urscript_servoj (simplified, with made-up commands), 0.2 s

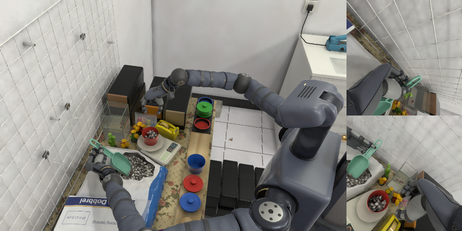R joints 86 32 -72 81 67 -68 27, 677 -112 188, 4 4 -100, 93 38 5, 45, tips 15 17 125, 24 76 125, 6 76 125, -10 40 66, -21 39 60. L joints 83 43 -102 76 -159 4 13, 758 166 149, 51 -86 7, -70 -36 62, 0, tips 16 -38 124, 25 -52 125, 4 -51 125, -12 -49 120, -27 -47 109. Torso joints 514. Base. Camera 125 691 1044, 36 -65 -67, -86 -50 3
right: servoj([1.4994, 0.5525, -1.2609, 1.4090, 1.1738, -1.1883, 0.4727])
right: rq_move(136)
right: set_thumb([0.015, 0.017, 0.125])
right: set_index([0.024, 0.076, 0.125])
right: set_middle([0.006, 0.076, 0.125])
right: set_ring([-0.010, 0.040, 0.066])
right: set_little([-0.021, 0.039, 0.060])
left: servoj([1.4521, 0.7550, -1.7763, 1.3293, -2.7703, 0.0701, 0.2303])
left: rq_move(255)
left: set_thumb([0.016, -0.038, 0.124])
left: set_index([0.025, -0.052, 0.125])
left: set_middle([0.004, -0.051, 0.125])
left: set_ring([-0.012, -0.049, 0.120])
left: set_little([-0.027, -0.047, 0.109])
set_torso([0.514])
set_base([0.000, 0.000, 0.0000])

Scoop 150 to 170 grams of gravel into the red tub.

right: rq_move(137)
right: set_index([0.024, 0.076, 0.126])
right: set_ring([-0.010, 0.041, 0.066])
left: servoj([1.3790, 0.7788, -1.6960, 1.3777, -2.5459, 0.1125, -0.0281])
left: set_thumb([0.015, -0.066, 0.111])
left: set_index([0.020, -0.040, 0.120])
left: set_middle([0.005, -0.043, 0.121])
left: set_ring([-0.012, -0.047, 0.119])
left: set_little([-0.026, -0.046, 0.108])
set_base([0.000, 0.000, -0.0003])
